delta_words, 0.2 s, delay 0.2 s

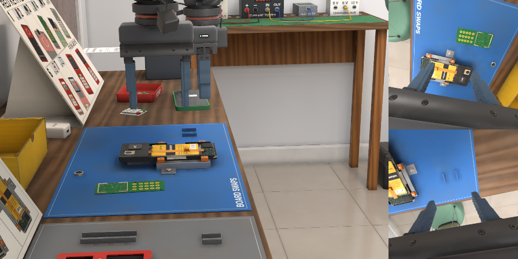R 12 272 1184, 0 100 0, -3 0 100, 70. L -61 242 971, 0 100 0, -100 0 -4, 70. Camera 364, -1 29 96, 100 2 0

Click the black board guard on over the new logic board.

done
